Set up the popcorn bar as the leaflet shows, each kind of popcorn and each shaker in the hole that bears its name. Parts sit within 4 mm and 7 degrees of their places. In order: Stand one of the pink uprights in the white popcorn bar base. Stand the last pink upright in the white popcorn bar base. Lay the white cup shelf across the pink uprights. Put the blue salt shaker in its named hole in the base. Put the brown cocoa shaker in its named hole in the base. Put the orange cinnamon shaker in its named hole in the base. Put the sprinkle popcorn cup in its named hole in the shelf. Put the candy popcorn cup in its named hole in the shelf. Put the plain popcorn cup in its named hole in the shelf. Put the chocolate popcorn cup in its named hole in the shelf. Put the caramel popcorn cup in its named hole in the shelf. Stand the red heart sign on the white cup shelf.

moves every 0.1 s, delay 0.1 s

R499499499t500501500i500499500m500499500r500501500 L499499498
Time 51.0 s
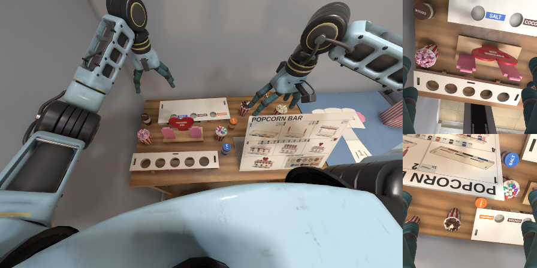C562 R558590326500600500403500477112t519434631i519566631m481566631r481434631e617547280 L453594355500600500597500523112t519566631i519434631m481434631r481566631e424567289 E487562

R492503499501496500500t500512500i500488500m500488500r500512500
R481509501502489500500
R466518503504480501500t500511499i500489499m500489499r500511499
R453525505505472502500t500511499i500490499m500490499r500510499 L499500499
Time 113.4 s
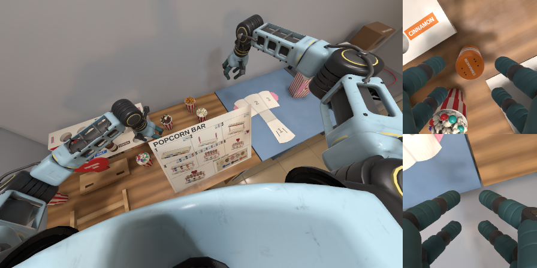C562 R535613395495597525401498488017t519483631i519517631m481517631r481483631e579554316 L441645322501599513600500492048t519532631i519468631m481467631r481532631e393590254 E487562

L500541498
L500535498
L500523499
hold
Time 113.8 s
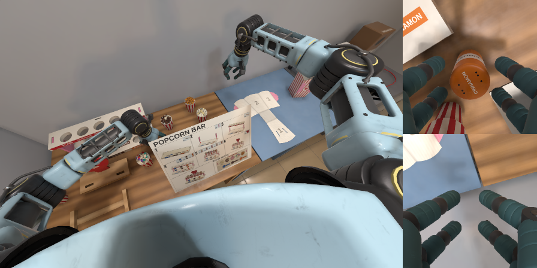C562 R535613395495597525401498488017t519483631i519517631m481517631r481483631e579554316 L441655322501599513600500492048t519532631i519468631m481467631r481532631e395593253 E487562

hold
hold
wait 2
Lt500495500i500505500m500505500r500495500
hold
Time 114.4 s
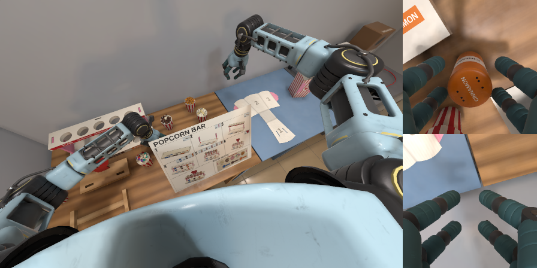C562 R535613395495597525401498488017t519483631i519517631m481517631r481483631e579554316 L441657322501599514600500492048t519532631i519468631m481467631r481532631e396594252 E487562

Lt500495500i500505500m500505500
Lt500496500i500505500m500506500r500495500
Lt500496500i500505500m500506500r500495500
Lt500496500i500505500m500506500
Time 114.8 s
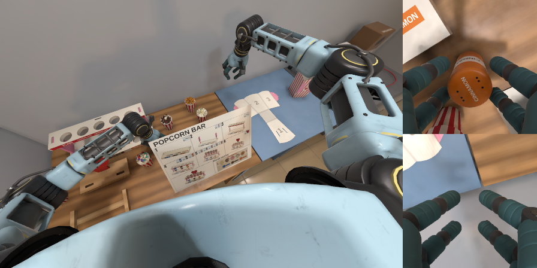C562 R535613395495597525401498488017t519483631i519517631m481517631r481483631e579554316 L441657322501599514600500492037t519526631i519473631m481473631r481527631e396594252 E487562

Lt500496500i500505500m500506500r500496500
Lt500496500i500505500m500506500r500496500
Lt500496500i500505500m500506500r500496500
Lt500496500i500505500m500506500r500496500
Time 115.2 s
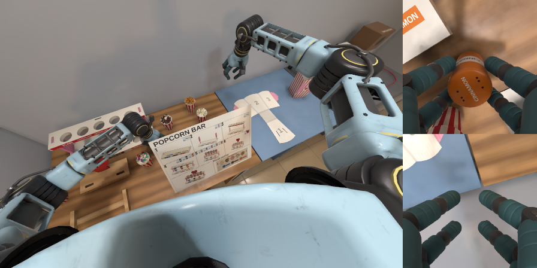C562 R535613395495597525401498488017t519483631i519517631m481517631r481483631e579554316 L441657322501599514600500492025t519521631i519480631m481481631r481522631e396594252 E487562

Lt500501500i500505500m500501499r500496500
Lt500496499i500506498m500508497r500494498
Lt500491497i500513495m500515494r500487495
Lt500486495i500518492m500520491r500481492
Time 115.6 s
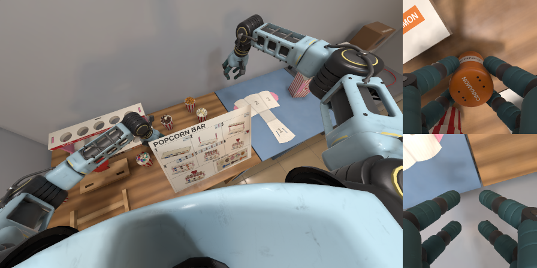C562 R535613395495597525401498488017t519483631i519517631m481517631r481483631e579554316 L441657322501599514600500492022t519520631i519482631m481482631r481520631e396594252 E487562

L499494499m500519492
L498486499500498500500t499489496
L491478501500494500500
L479474505500487500500e490488501
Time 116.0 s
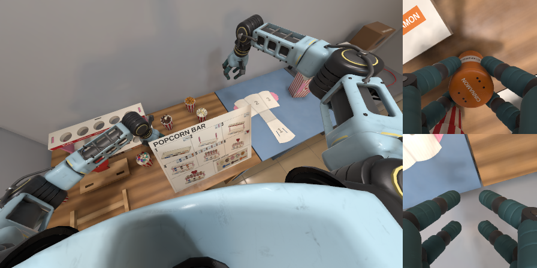C562 R535613395495597525401498488017t519483631i519517631m481517631r481483631e579554316 L441655322501599514600500493018t519518630i519484630m481484631r481518630e395593252 E487562

L463474510500481500500
L448478514499476500500
L439483516499473500500
L437489517499473500500
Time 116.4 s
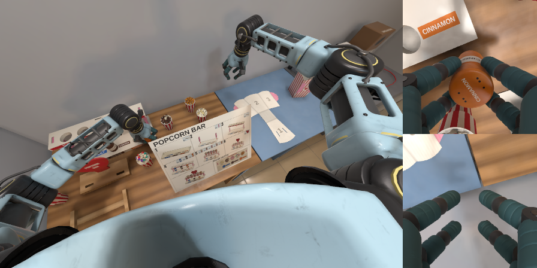C562 R535613395495597525401498488017t519483631i519517631m481517631r481483631e579554316 L429648325498599513599500514018t519518630i519484630m481484631r481518630e390589251 E487562

L444497515499476500500
L458508510499481500500
L473512506500487500500
L486510502
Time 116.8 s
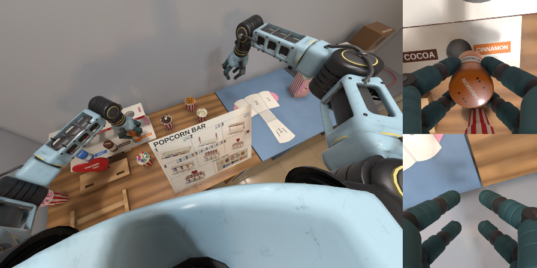C562 R535613395495597525401498488017t519483631i519517631m481517631r481483631e579554316 L413647329496599511593500536018t519518630i519484630m481484631r481518630e389588251 E487562

hold
L499501499500499501500
hold
hold
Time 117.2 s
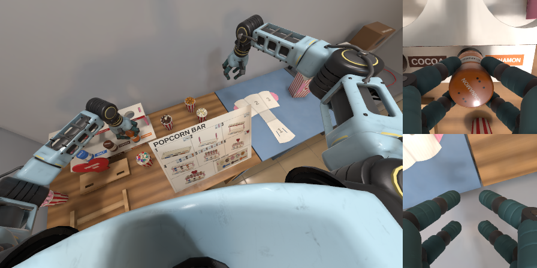C562 R535613395495597525401498488017t519483631i519517631m481517631r481483631e579554316 L410650330495599511591500542018t519518630i519484630m481484631r481518630e390588251 E487562

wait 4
L501499499
hold
hold
L500500499
L499502499501499500500
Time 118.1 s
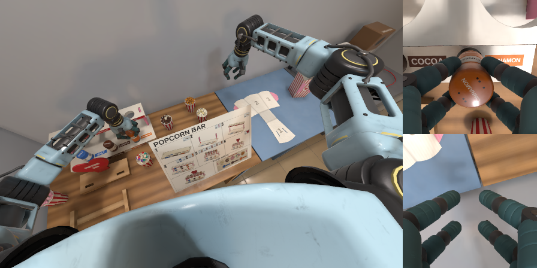C562 R535613395495597525401498488017t519483631i519517631m481517631r481483631e579554316 L410650330495599510591500542018t519518630i519484630m481484631r481518630e390588251 E487562

L499504498
L499505498
L500506499
L500506499
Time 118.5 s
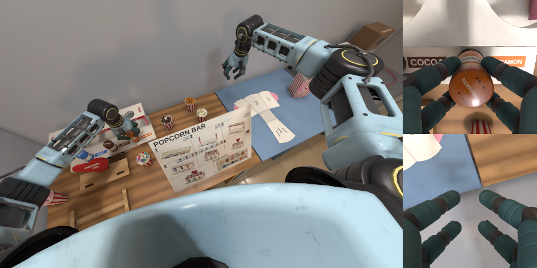C562 R535613395495597525401498488017t519483631i519517631m481517631r481483631e579554316 L410651330495599511590500543018t519518630i519484630m481484631r481518630e390589251 E487562

L500507499
L500507499
L500507499
L501507499
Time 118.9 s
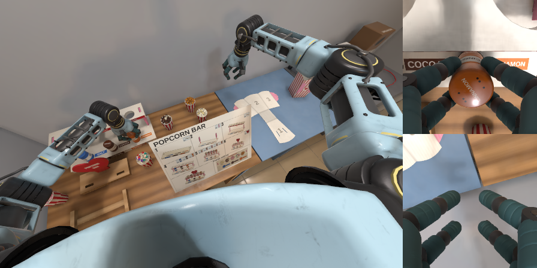C562 R535613395495597525401498488017t519483631i519517631m481517631r481483631e579554316 L409654330495599511590500543018t519518630i519484630m481484631r481518630e391589251 E487562

L500507499
L500507499
L500506499
hold
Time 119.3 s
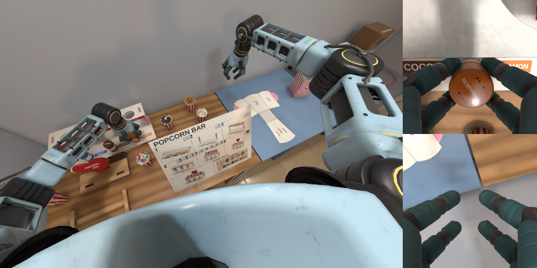C562 R535613395495597525401498488017t519483631i519517631m481517631r481483631e579554316 L409656330495599511590500543018t519518630i519484630m481484631r481518630e391590251 E487562

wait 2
Lt500492497i500513495m500513495r500487496
Lt500497499i500504499m500505499r500496499
L500498499t500501500i500499500m500499500r500501500
L500496499t500503500i500497500m500497500r500503500
L500489499t500505500i500495500m500495500r500505500
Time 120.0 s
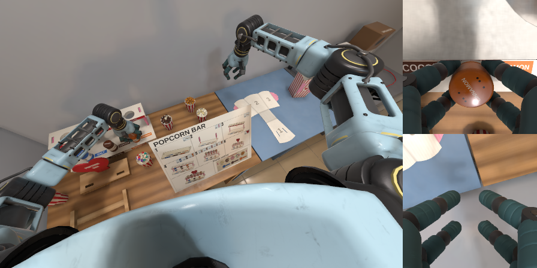C562 R535613395495597525401498488017t519483631i519517631m481517631r481483631e579554316 L410657330495599511590500543021t519520630i519482631m481483631r481520630e391590251 E487562

L500479499t499518500i500481500m500480499r500518500e494491502
L500465498t499521500i500477500m500476499r500522500
L500453498t500514500i500483500m500483500r500515500
L500440498i500492500r500506500
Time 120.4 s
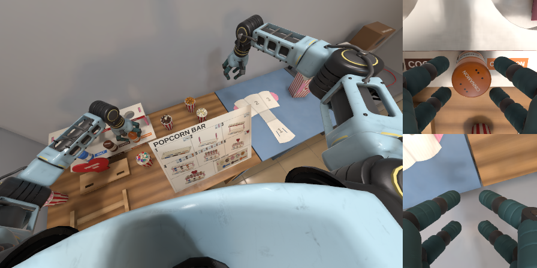C562 R535613395495597525401498488017t519483631i519517631m481517631r481483631e579554316 L409651330495599511590500543051t519535631i519468631m481467631r481534631e390588251 E487562

L500431499m500498500
L501428499
L501430499
L501439498
